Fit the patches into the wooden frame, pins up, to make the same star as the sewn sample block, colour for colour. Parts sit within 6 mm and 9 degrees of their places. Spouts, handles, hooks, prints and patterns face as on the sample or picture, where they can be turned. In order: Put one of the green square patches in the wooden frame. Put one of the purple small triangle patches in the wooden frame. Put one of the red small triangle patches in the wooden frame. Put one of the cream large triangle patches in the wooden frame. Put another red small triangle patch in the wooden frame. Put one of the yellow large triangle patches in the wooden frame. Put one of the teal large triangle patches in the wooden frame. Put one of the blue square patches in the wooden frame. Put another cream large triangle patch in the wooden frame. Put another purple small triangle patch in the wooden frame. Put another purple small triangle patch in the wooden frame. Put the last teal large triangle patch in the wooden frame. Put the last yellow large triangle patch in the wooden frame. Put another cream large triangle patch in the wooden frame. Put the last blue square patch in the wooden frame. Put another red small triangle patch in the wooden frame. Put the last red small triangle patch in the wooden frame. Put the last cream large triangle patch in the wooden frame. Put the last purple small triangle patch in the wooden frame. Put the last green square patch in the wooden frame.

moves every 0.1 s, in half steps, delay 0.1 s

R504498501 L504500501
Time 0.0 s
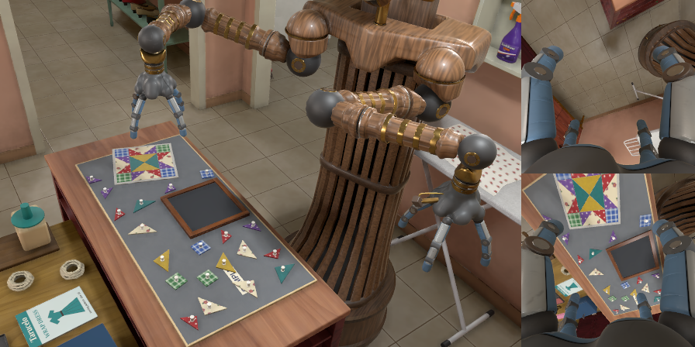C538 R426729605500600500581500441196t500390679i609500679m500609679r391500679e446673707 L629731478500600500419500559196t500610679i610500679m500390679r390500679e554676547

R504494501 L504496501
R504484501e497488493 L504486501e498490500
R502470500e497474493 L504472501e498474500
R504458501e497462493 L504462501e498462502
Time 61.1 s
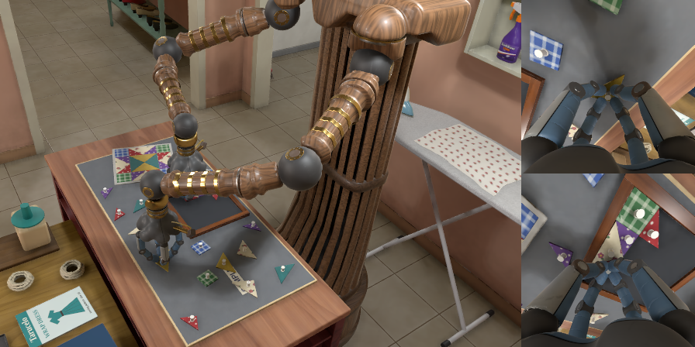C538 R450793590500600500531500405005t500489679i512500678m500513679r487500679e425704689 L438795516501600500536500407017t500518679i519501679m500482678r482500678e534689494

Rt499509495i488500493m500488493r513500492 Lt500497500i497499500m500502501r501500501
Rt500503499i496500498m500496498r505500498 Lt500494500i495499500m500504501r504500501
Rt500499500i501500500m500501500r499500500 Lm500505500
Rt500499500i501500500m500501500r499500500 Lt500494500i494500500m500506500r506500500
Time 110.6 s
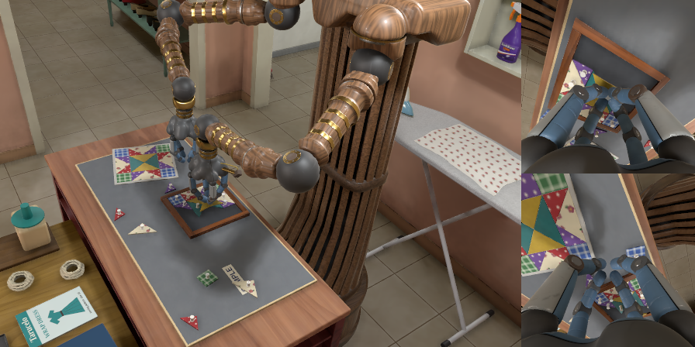C538 R445781628500600500575500433017t500481678i519500679m500518679r482500679e424683726 L470785575501600499531499405005t500512678i512500678m500488678r488500678e533693496

L502526498
L502526498
L502522498
L502514500
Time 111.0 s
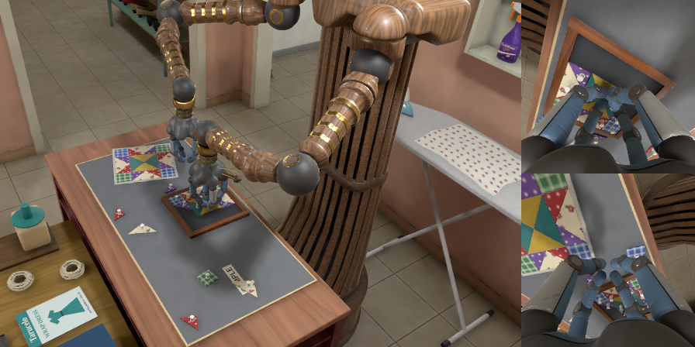C538 R445781628500600500575500433017t500481678i519500679m500518679r482500679e424683726 L470791575501600499531499405005t500512678i512500678m500488678r488500678e533696497

L502510500
L502506500
L500502502
L499500504
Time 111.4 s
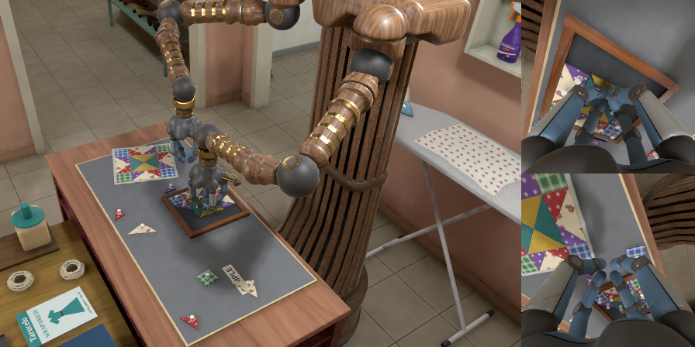C538 R445781628500600500575500433017t500481678i519500679m500518679r482500679e424683726 L470793575501600499531499405005t500512678i512500678m500488678r488500678e534698497

L499498504
hold
hold
hold
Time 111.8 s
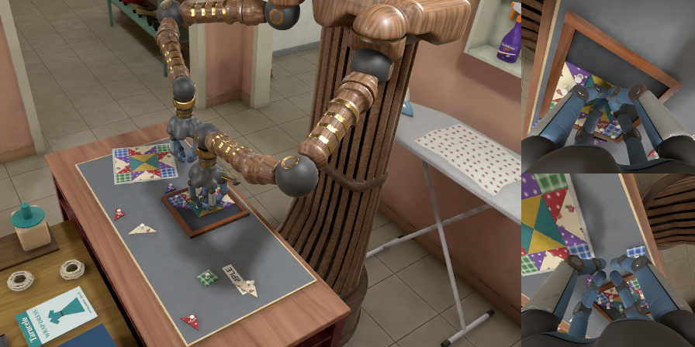C538 R445781628500600500575500433017t500481678i519500679m500518679r482500679e424683726 L469793575501600499531499405005t500512678i512500678m500488678r488500678e533698498

hold
hold
L502500498
hold
